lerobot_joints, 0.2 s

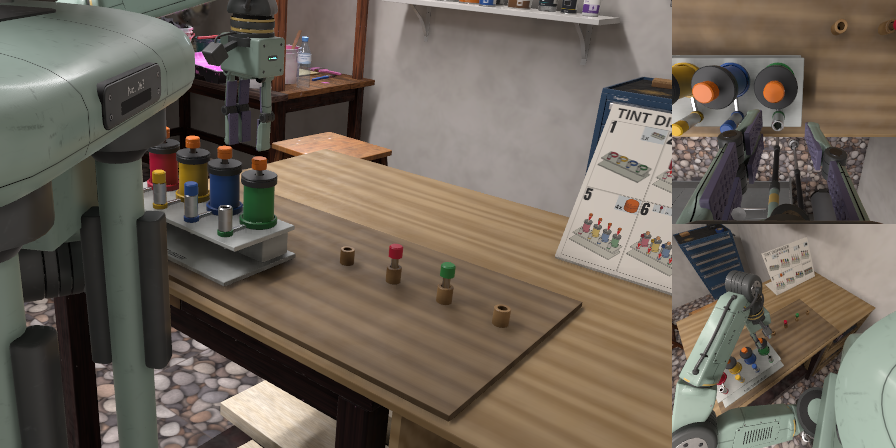R joints -34 120 52 110 -134 -110 -59, 495 -184 228, 0 0 -100, -57 -82 0, 42. Torso joints 598. Base. Camera -534 -393 498, 93 6 -36, 9 -99 6
{"j1.pos": -34.5, "j2.pos": 120.1, "j3.pos": 52.0, "j4.pos": 109.5, "j5.pos": -133.6, "j6.pos": -109.8, "j7.pos": -58.7, "grip.pos": 35, "t1.pos": 597.6, "forward.pos": 0.0, "left.pos": 0.0, "turn_left.pos": 0.0}

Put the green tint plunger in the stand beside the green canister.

{"j1.pos": -23.9, "j2.pos": 120.2, "j3.pos": 55.4, "j4.pos": 106.7, "j5.pos": -131.1, "j6.pos": -108.9, "j7.pos": -64.8, "grip.pos": 35, "t1.pos": 596.5, "forward.pos": -0.1, "left.pos": 0.0, "turn_left.pos": 0.0}
